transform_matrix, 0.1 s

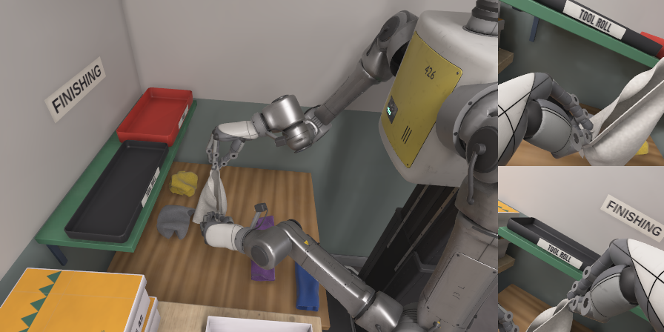R 551 -3 370, 37 19 -91, 92 6 39, 0, tips 17 43 135, 25 53 135, 7 52 136, -11 52 131. L 547 58 216, 22 -82 -53, -96 -26 0, 0, tips 18 -46 133, 26 -60 135, 7 -58 136, -11 -54 131. Base. Camera 437 574 885, 3 -75 -66, -100 -8 4
right matrix: -0.125 0.919 0.375 0.551 0.980 0.056 0.190 -0.003 0.154 0.391 -0.907 0.370; gripper: 0.000; thumb: 0.017 0.043 0.135; index: 0.025 0.053 0.135; middle: 0.007 0.052 0.136; ring: -0.011 0.052 0.131
left matrix: 0.140 -0.965 0.222 0.547 -0.511 -0.262 -0.819 0.058 0.848 0.001 -0.530 0.216; gripper: 0.000; thumb: 0.018 -0.046 0.133; index: 0.026 -0.060 0.135; middle: 0.007 -0.058 0.136; ring: -0.011 -0.054 0.131
base: 0.000 0.000 0.000

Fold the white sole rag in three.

right matrix: -0.126 0.919 0.374 0.551 0.980 0.056 0.192 -0.003 0.155 0.391 -0.907 0.371; thumb: 0.020 0.064 0.128; index: 0.022 0.041 0.131; middle: 0.006 0.046 0.133
left matrix: 0.140 -0.965 0.223 0.547 -0.515 -0.263 -0.816 0.059 0.846 0.000 -0.534 0.217; thumb: 0.019 -0.059 0.128; index: 0.023 -0.051 0.131; middle: 0.006 -0.053 0.133
